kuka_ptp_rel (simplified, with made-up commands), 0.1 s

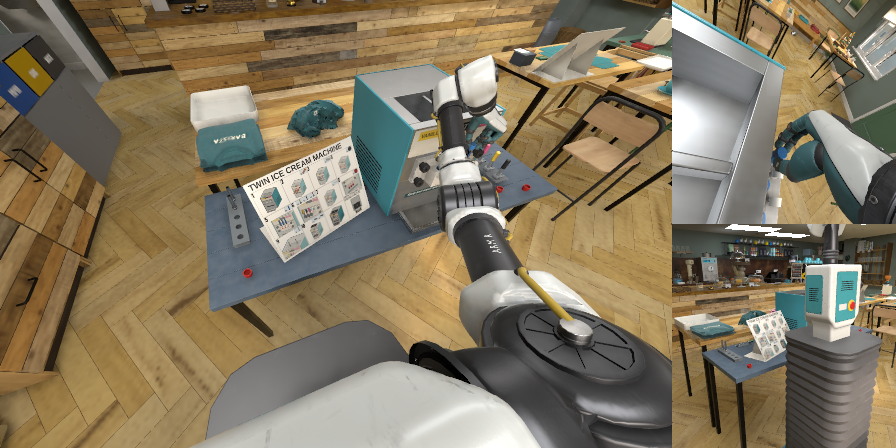R joints 57 34 54 -17 -100 73, 503 -637 1047, 8 -2 -100, -23 -97 0, 12, tips 14 32 125, 24 59 126, 6 61 125, -10 43 56, -22 41 51. Torso joints 358. Base. Head -20 52. Camera 77 -31 1450, 56 -21 -80, -34 -94 1

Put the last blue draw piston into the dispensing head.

PTP_REL {A1 0.94, A2 -0.49, A3 -1.84, A4 -1.02, A5 0.45, A6 -0.31}
GRIP(0.6)
